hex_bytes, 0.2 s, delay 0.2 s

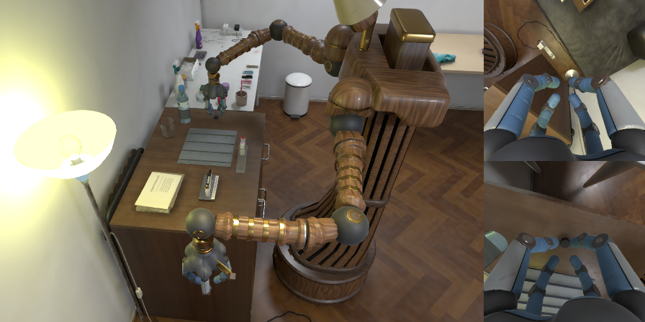R -152 1163 1735, 0 100 0, 80 0 -60, 39, tips 0 -30 179, 30 0 179, 0 30 179, -30 0 179. L -109 1044 602, 0 100 0, 3 0 -100, 33, tips 0 26 179, 26 0 179, 0 -26 178, -27 0 179. Base. Camera 2062, 0 67 74, 100 0 0

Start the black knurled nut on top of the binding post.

7FF8188D57D87FB7FFCBB800800800800800800800800800800800800800800800800800800D4D800800800800800800800800800800800800800800800
